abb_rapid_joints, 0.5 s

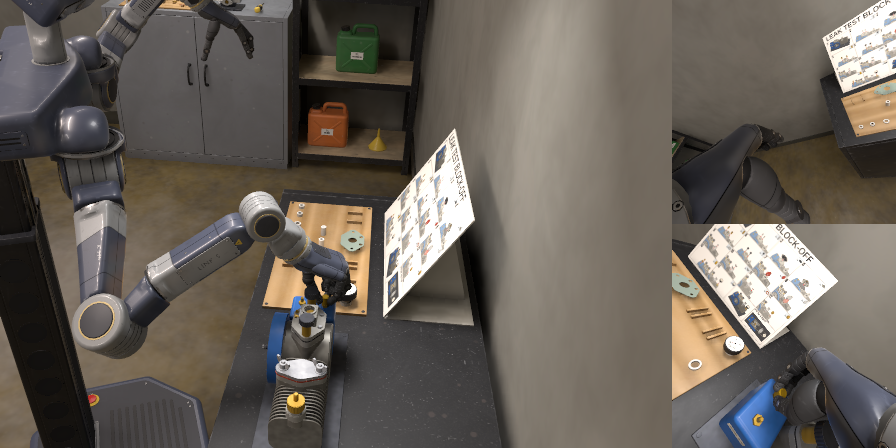R joints 86 62 -65 102 60 -80 6, 461 -428 125, 2 0 -100, 100 -5 2, 4, tips 15 36 124, 23 53 125, 6 56 124, -10 43 56, -22 42 51. L joints 71 101 -43 103 91 -103 34, 422 299 359, 0 0 -100, -100 0 0, 96, tips 15 12 123, 21 -106 124, 4 -106 125, -13 -107 122, -28 -104 102. Torso joints 618. Base. Camera 155 -1294 887, 29 79 -55, 95 -32 4
T_ROB_R: MoveAbsJ [85.8,62.1,-64.9,102.1,60.4,-79.6,6.1], vmax, fine, tool0;
T_ROB_R: g_MoveTo 3.5;
T_ROB_R: Set_thumb [14.5,36.1,123.9];
T_ROB_R: Set_index [23.4,53.3,124.8];
T_ROB_R: Set_middle [5.8,56.0,123.8];
T_ROB_R: Set_ring [-9.9,42.8,56.1];
T_ROB_R: Set_little [-21.8,41.5,50.8];
T_ROB_L: MoveAbsJ [70.8,101.4,-42.5,102.6,90.8,-103.1,34.5], vmax, fine, tool0;
T_ROB_L: g_MoveTo 96.0;
T_ROB_L: Set_thumb [15.1,12.0,123.1];
T_ROB_L: Set_index [21.1,-105.7,124.2];
T_ROB_L: Set_middle [4.0,-106.2,125.3];
T_ROB_L: Set_ring [-12.5,-106.9,121.5];
T_ROB_L: Set_little [-28.1,-104.4,102.2];
Set_torso [618.0];
Set_base [0.0,0.0,0.0];

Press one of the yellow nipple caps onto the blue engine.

T_ROB_R: MoveAbsJ [85.3,62.8,-64.3,102.0,61.0,-80.5,6.4], vmax, fine, tool0;
T_ROB_R: g_MoveTo 8.9;
T_ROB_R: Set_thumb [14.6,32.8,124.1];
T_ROB_R: Set_index [24.1,56.2,124.9];
T_ROB_R: Set_middle [5.8,59.1,124.2];
T_ROB_R: Set_ring [-10.1,42.2,55.9];
T_ROB_R: Set_little [-21.1,40.7,51.5];
T_ROB_L: MoveAbsJ [70.9,101.4,-42.4,102.6,90.9,-103.1,34.5], vmax, fine, tool0;
